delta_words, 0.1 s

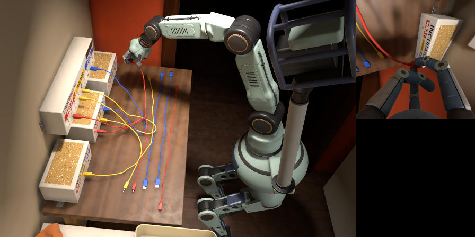R -140 964 1189, -44 87 24, -75 -50 43, 17, tips 0 28 102, 11 0 143, -11 1 143. Base. Camera 1129, 5 74 67, 100 -7 0

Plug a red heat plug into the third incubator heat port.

R left 7 down 30 ccw 9 open 3t500500500i476499485m524497485 B500500500
